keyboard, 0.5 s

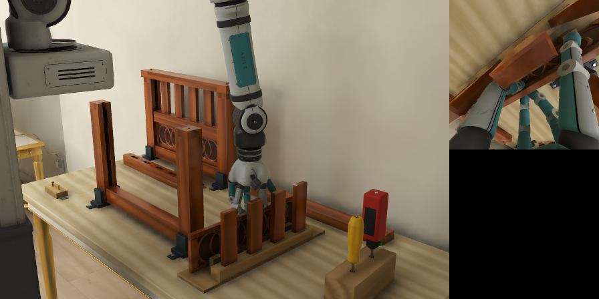R 59 547 1203, 0 100 0, -67 0 74, 7, tips 0 -11 145, 98 -32 142, 6 10 146, -6 10 146, -98 -32 141. Base. Camera 650, 0 30 95, 100 1 0

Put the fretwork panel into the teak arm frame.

> r90 z9
